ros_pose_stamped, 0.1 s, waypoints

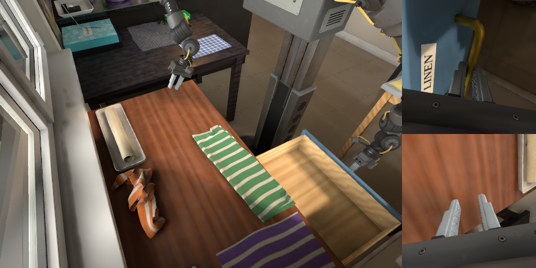R 445 -261 911, 53 0 -85, 85 -4 53, 30. L -63 476 702, 54 -4 -84, -84 5 -55, 12. Camera 783 602 1606, -32 -57 -76, -86 51 -1
right_pose: {position: {x: 0.4445, y: -0.2612, z: 0.9107}, orientation: {x: 0.693, y: 0.667, z: 0.198, w: 0.192}}
right_gripper: {position: 0.0302}
left_pose: {position: {x: -0.0630, y: 0.4755, z: 0.7024}, orientation: {x: -0.658, y: 0.697, z: -0.209, w: 0.193}}
left_gripper: {position: 0.0117}

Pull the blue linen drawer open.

right_pose: {position: {x: 0.4445, y: -0.2608, z: 0.9103}, orientation: {x: 0.692, y: 0.666, z: 0.201, w: 0.194}}
left_pose: {position: {x: -0.0640, y: 0.4776, z: 0.7023}, orientation: {x: -0.657, y: 0.699, z: -0.207, w: 0.192}}
left_gripper: {position: 0.0060}
